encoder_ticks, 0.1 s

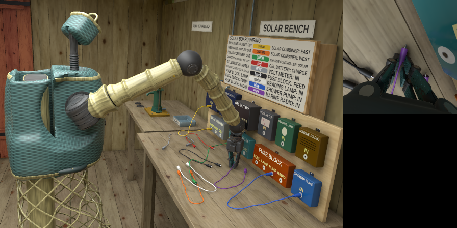R joints 123 16 13 85 153 37 156, 868 -264 20, 8 6 -100, 62 -78 0, 14. Torso joints 653. Base. Camera -95 -1675 726, 36 90 -26, 93 -36 5
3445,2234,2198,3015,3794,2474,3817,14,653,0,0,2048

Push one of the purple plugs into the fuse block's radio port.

3455,2236,2197,3026,3791,2474,3815,0,653,0,0,2048
